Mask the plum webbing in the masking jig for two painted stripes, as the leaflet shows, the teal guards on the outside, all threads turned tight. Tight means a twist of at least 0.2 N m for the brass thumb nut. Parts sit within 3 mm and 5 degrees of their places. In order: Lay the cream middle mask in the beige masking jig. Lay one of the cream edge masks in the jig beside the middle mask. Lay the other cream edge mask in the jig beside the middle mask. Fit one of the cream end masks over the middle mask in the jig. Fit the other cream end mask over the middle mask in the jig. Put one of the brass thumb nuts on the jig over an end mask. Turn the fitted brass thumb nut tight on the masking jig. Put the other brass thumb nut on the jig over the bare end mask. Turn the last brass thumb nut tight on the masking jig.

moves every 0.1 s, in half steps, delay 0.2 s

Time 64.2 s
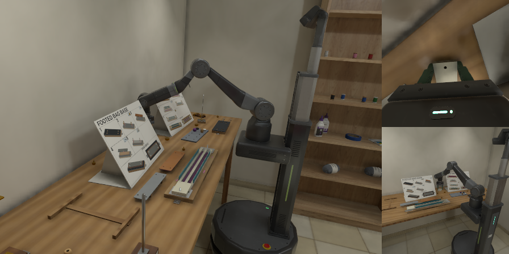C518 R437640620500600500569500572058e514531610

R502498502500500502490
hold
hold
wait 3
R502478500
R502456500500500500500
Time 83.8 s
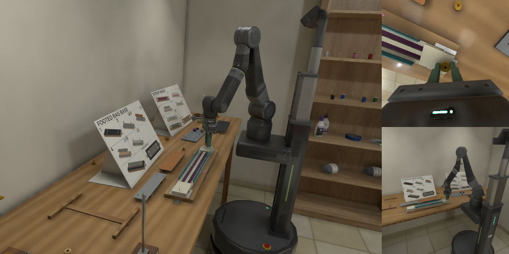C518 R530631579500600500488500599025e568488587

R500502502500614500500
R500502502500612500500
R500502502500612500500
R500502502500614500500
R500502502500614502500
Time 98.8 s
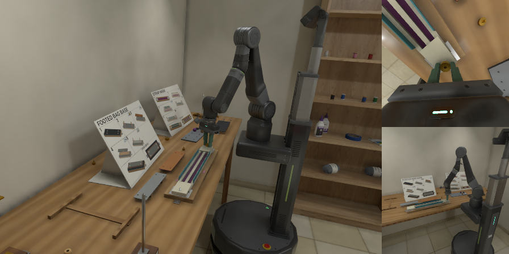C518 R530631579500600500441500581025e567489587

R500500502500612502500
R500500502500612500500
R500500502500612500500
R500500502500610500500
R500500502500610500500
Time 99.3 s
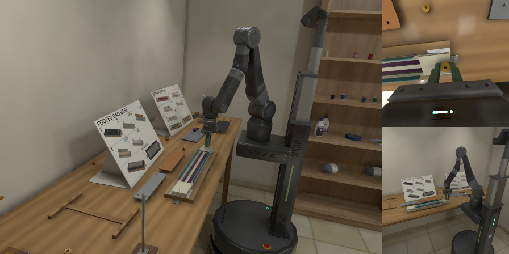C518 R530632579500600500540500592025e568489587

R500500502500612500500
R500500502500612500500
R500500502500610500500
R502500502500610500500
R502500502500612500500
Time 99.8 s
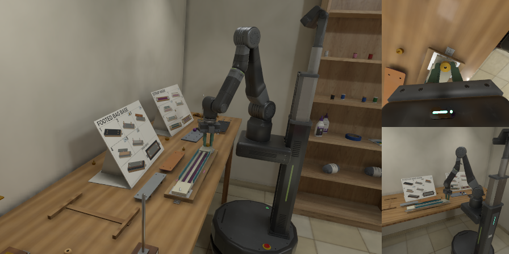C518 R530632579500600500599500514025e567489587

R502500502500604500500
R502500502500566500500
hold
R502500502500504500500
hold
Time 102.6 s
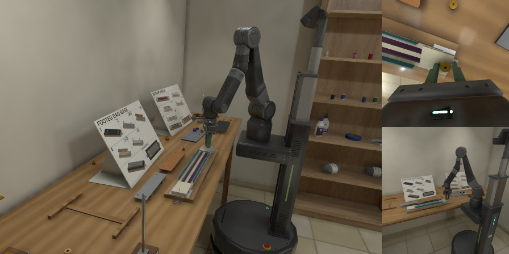C518 R530632579500600500476500597033e568489586

R500500502500390500500
R500498502500388500500
R502498500500388500500
R502498500500390500500
R500500502500390500500
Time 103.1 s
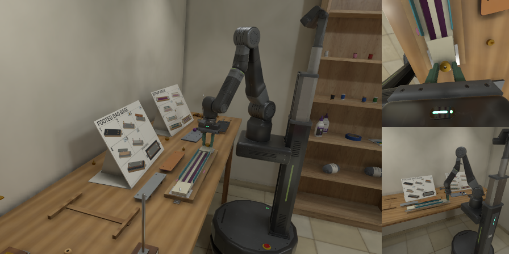C518 R530632579500600500408500539033e567489587

R500500502500388500500
R502500502500388500500
R502498502500390500500
R502498502500390500500
R500498502500388502500
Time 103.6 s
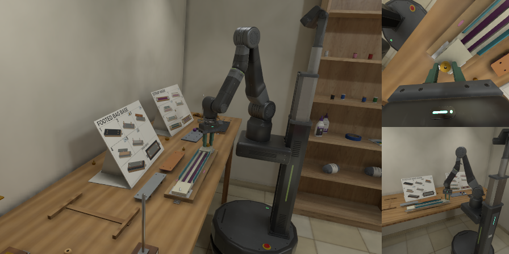C518 R530632579500600500426500433033e567489587

R500500502500388502500
R502500500500390500500
R502500500500398500500
R500498502500434500500
hold
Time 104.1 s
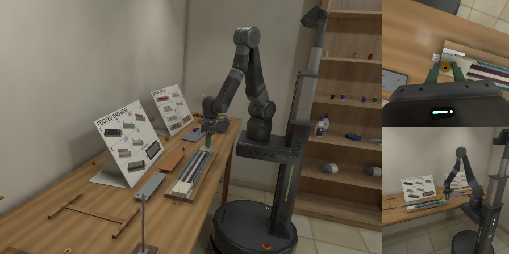C518 R530632579500600500518500402033e567489587

R500500502500496500500
R502500500500500500467
hold
hold
hold
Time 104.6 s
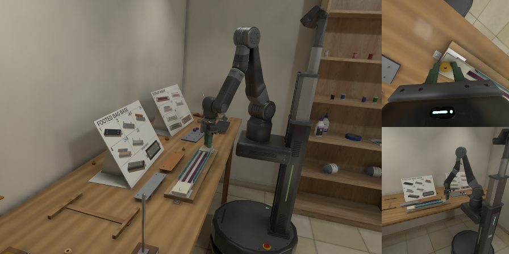C518 R530632579500600500537500407033e567489586

hold
hold
R500500502500508500500
R500500502500546500500
R500500502500586500500
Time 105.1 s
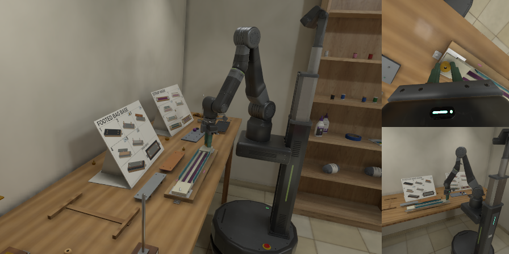C518 R530632579500600500537500407025e567489586

R500500502500606500500
R500500502500612500500
R500500502500612500500
R500500502500612500500
R500500502500610502500
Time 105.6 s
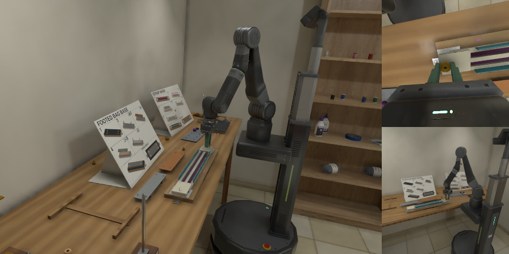C518 R530632579500600500455500410025e567489586

R500500502500610502500
R502500502500612500500
R502500502500612500500
R502500502500612500500
R502500502500612500500
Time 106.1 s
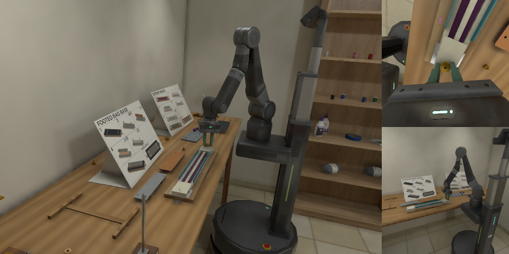C518 R530632579500600500402500482025e567489586

R502500502500610502500
R502500502500610502500
R502500502500612500500
R502500502500612500500
R502500502500610500500
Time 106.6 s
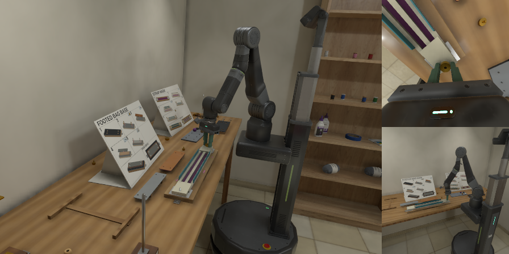C518 R530632579500600500441500581025e567489586

R502500502500610500500
R502500502500612500500
R502500502500612500500
R502500502500612500500
R502500502500612500500
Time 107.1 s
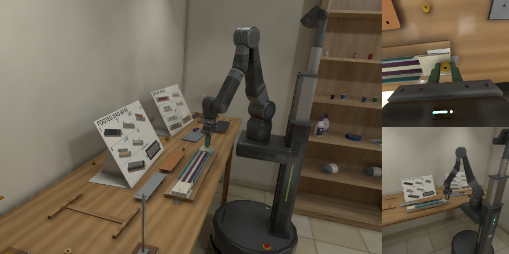C518 R530632579500600500539500592025e567489586

R502500502500610500500
R502500502500610500500
R502500502500612500500
R502500502500612500500
R502500502500612500500
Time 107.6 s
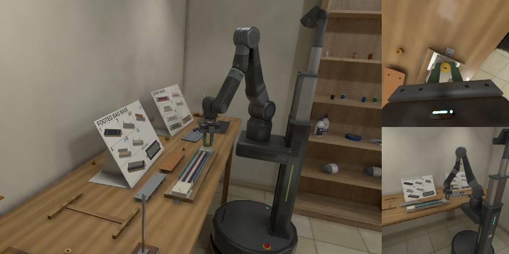C518 R530632579500600500599500514025e567489586

R502500502500604500500
R502498502500566500500
hold
hold
hold
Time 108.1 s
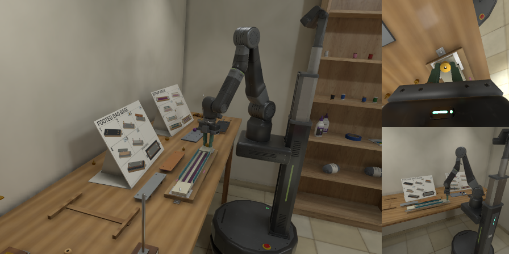C518 R530632579500600500579500438025e567489587

R500498502500500500510
R500498502500500500508
hold
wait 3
R502500500500476500500
R502500500500432500500
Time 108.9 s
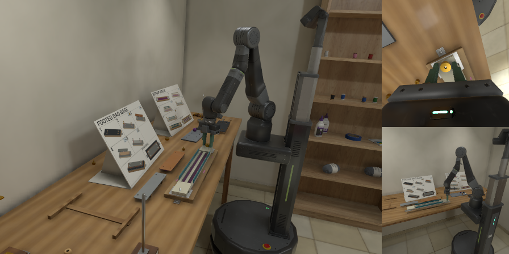C518 R530632579500600500578500438033e567489587

R502500502500402500500
R502500502500392500500
R502500502500390500500
R500498502500390500500
R500498502500390500500
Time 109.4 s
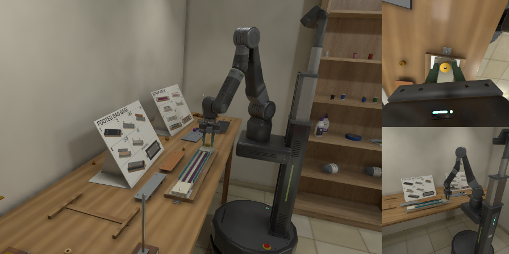C518 R530632579500600500600500506033e567489586

R500498502500390500500
R502500500500390500500
R502500500500390500500
R502500502500390500500
R500498502500390500500
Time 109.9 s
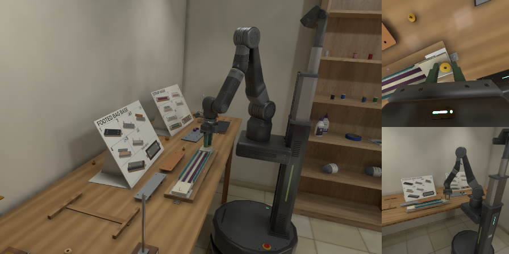C518 R530632579500600500547500588033e567489586

R500498502500390500500
R500498502500390500500
R502500502500390500500
R502500500500390500500
R502500500500390500500
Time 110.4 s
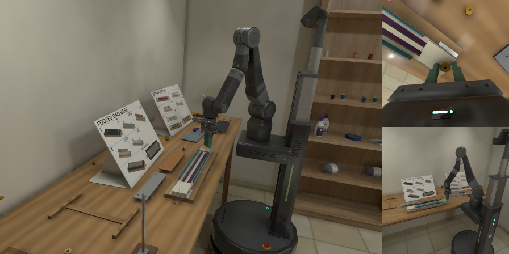C518 R530632579500600500450500587033e567489587

R500498502500390500500
R500498502500414500500
R500498502500458500500
hold
hold
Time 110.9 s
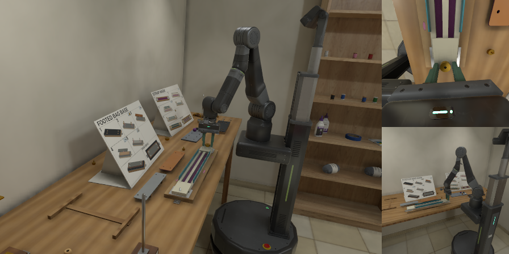C518 R530632579500600500401500516033e567489587

R502500502500500500467
hold
hold
hold
hold
hold
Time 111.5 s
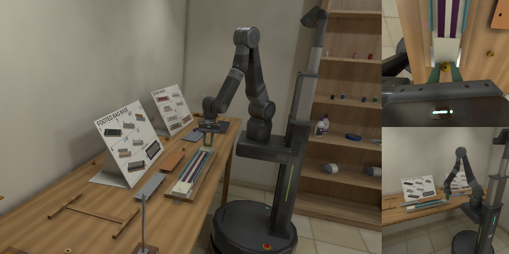C518 R530632579500600500401500514025e567489587

R500500500500524500500
R500500500500564500500
R500500500500592500500
R500500500500602500500
R500500500500604500500
R500500502500604500500
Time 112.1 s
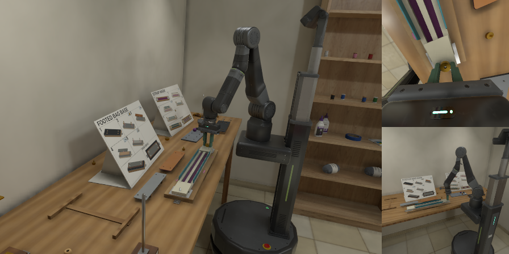C518 R530632579500600500420500559025e567489586

R500500502500602500500
R500500502500602500500
R500500502500604500500
R500500502500604500500
R500500502500604500500
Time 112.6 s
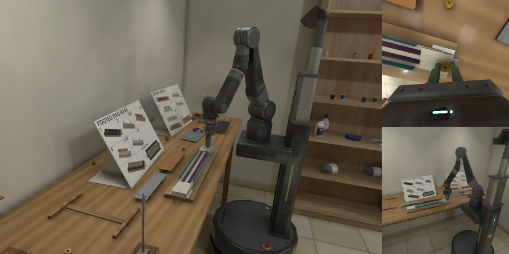C518 R530632579500600500502500600025e567489586

R500500502500604500500
R500500502500604500500
R500500502500604500500
R500500502500580500500
R502500502500540500500
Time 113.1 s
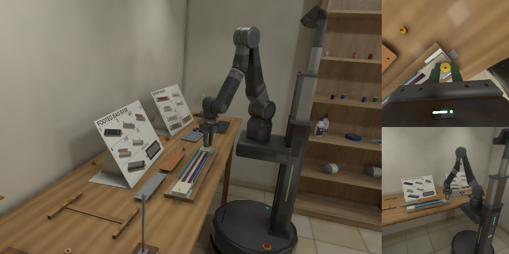C518 R530632579500600500583500556026e567489586

R502500502500514500500
hold
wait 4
R502498502500500500510
hold
hold
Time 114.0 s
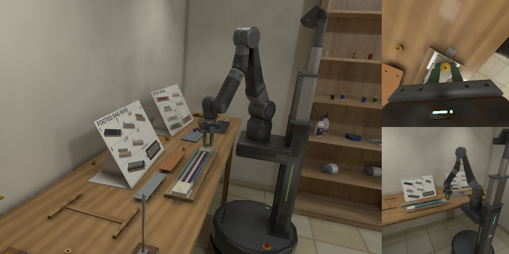C518 R530632579500600500595500532026e567489586

hold
hold
R500500502
R500490502
R500472500
R500460502500498500500
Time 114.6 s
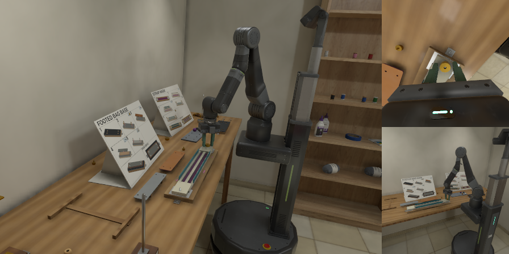C518 R530632579500600500595500532036e567489586

R496462504500494500500
R484472512500480500510
R470480520500462500500
R456488530500444500500
R442494538500428500500
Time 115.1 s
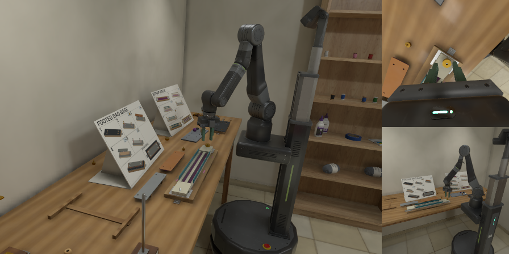C518 R529624580500600500593500538036e573485592

R436498544500418500500
R432500546500414500500
R432500546500412502500
R432498546500412502500
R432498546500412500500
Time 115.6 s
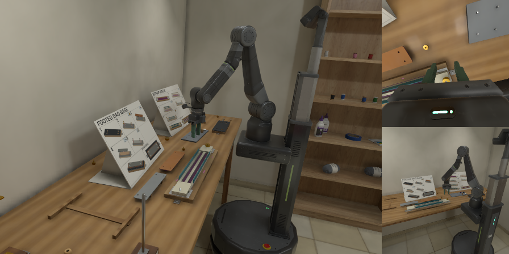C518 R511622591500600500543500590046e565487596

R432500546502412500500
R432500546502412502500
R434498544500412502500
R434498544500412500500
R434500544500414500500
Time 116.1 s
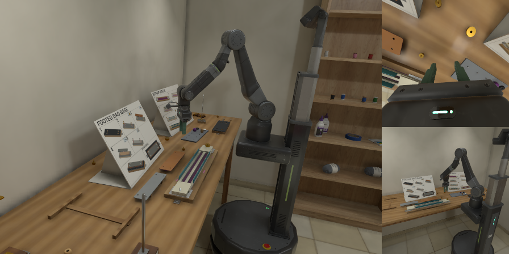C518 R493622603500600500464500593046e553492601

R438500542500420502500
R448502536500430502500
R460508530502444502500
R468514524502456500500
R478518516500470500500
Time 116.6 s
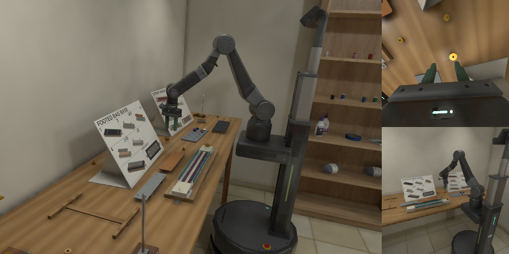C518 R476623613500600500411500546046e543498607

R490520508500484502500
R498514502500494502500
hold
hold
hold
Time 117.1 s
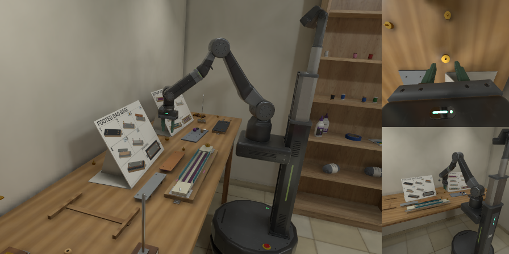C518 R472627616500600500404500528046e537503608

hold
hold
hold
R502498500
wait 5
R502508500500492500500
R502518500500484500500
R502528500500480500500
R500532502500478500500
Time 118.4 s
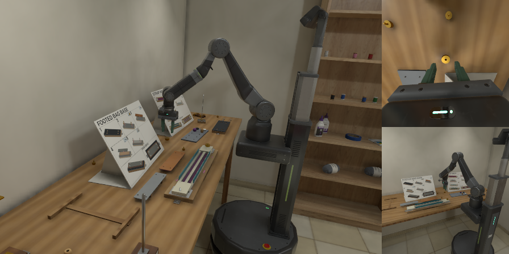C518 R472629616500600500403500524046e537503608

R502536502500482500500
R500536502500490502500
R502530500
R502522500
hold
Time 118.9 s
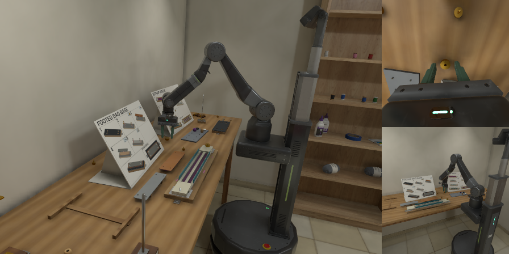C518 R472638616500600500401500510046e532508607

hold
R502498500500500500460
R502500500500500500460
R502500502500500500460
R502498502
R502498500500500500466
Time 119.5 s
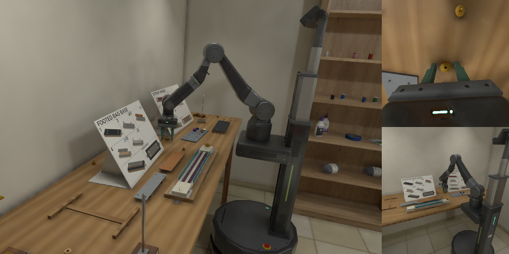C518 R472640616500600500401500510046e530510607

R502498500
hold
hold
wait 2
R502478500
R502456500
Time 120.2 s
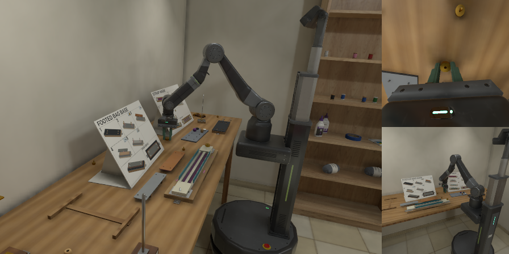C518 R472640616500600500401500510025e530510607

R504438498500498500500
R504432490500494500500
R508438464500482500500
R512452434500468500500
R518470402500456500500
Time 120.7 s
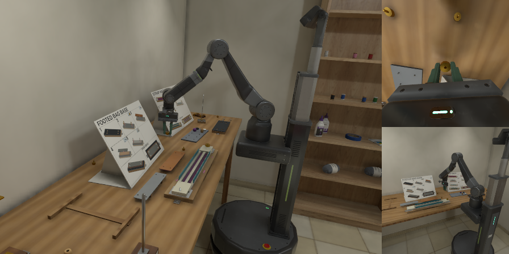C518 R472629615500600500400500508025e536504607

R520484384500448500500
R522494376498442500500
R522496376498442500500
R522498376498442500500
R522498374500442500500
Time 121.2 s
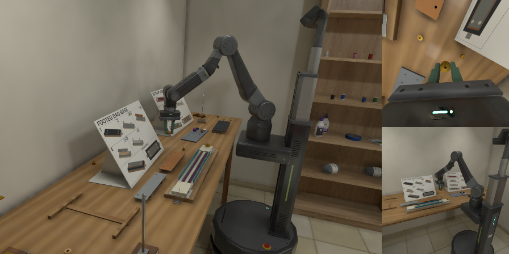C518 R476622589500600501406500467025e544500595

R522496374500442500500
R524496376498442500500
R524496378498442500500
R522496376498442500500
R522498376500442500500
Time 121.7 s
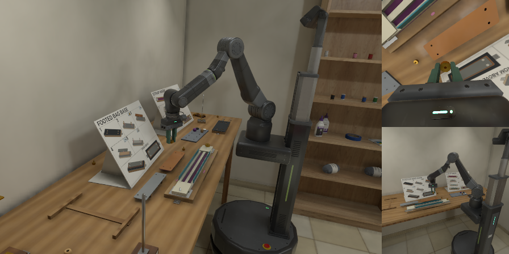C518 R482622555500600501436500423025e549502579

R522498376500442500500
R522498376498442500500
R522496376498442500500
R522496376498442500500
R522496376500442500500
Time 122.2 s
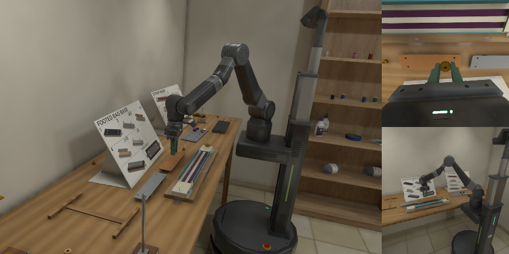C518 R488621522500600501485501401025e552509562

R522496376500442500500
R522496376498442500500
R520498384498446500500
R518498396498452500500
R516498416498460500500
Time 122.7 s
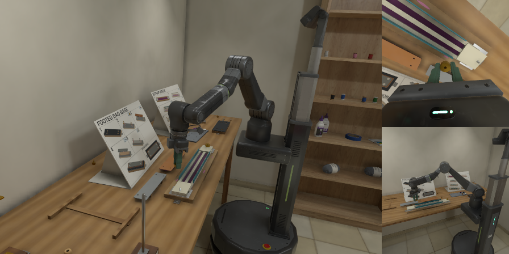C518 R493621488500600501539501408025e555523545

R512498434498468500500
R508498456500478500500
R506498474500488500500
R504498490
R502498498498498500500
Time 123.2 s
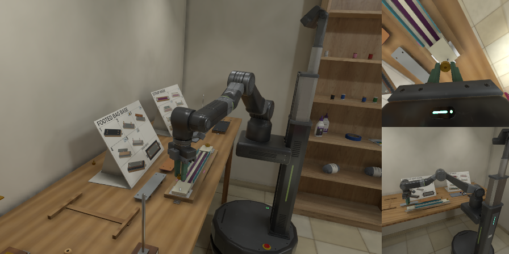C518 R497621466500600500568501427025e557538533

hold
R500496502500500500500
hold
hold
hold
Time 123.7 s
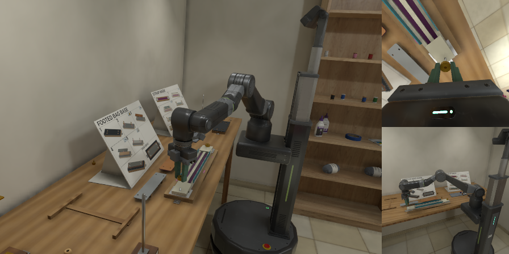C518 R497621465500600500570500428025e557539533

hold
hold
R500500504
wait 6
R502510500
R502522500
R502530500
